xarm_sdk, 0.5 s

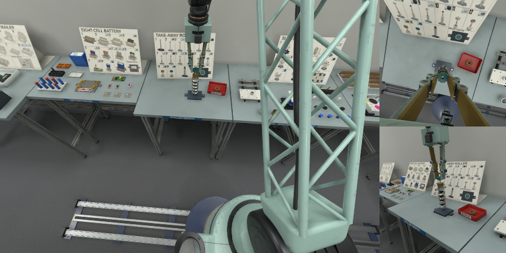R 805 236 233, 0 0 -100, 9 -100 0, 34. Camera 49 215 788, 53 4 -85, 8 -100 0
arm.set_servo_cartesian([805.4, 236.3, 233.3, -179.7, 0.2, 5.2])
arm.set_gripper_position(163)

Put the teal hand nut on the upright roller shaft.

arm.set_servo_cartesian([805.1, 236.5, 223.0, -179.7, 0.2, 5.2])
arm.set_gripper_position(113)
